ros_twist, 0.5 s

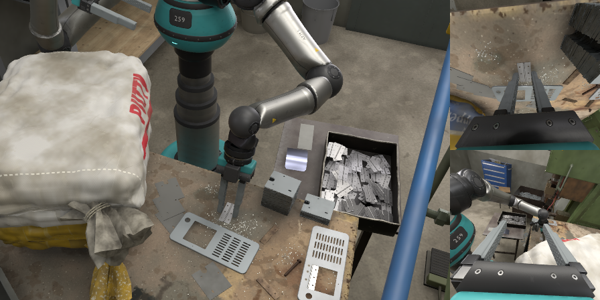R 279 1 369, -11 94 -31, 99 14 7, 80. L 445 290 14, 34 0 -94, -1 100 -1, 27. Camera 1036 506 859, -65 -25 -71, -38 93 2

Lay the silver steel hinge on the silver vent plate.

right_twist: {linear: {x: 0.000, y: 0.000, z: 0.000}, angular: {x: 0.00, y: 0.00, z: 0.00}}
right_gripper: {position: 0.080}
left_twist: {linear: {x: -0.001, y: 0.001, z: 0.051}, angular: {x: 0.00, y: 0.00, z: 0.00}}
left_gripper: {position: 0.026}
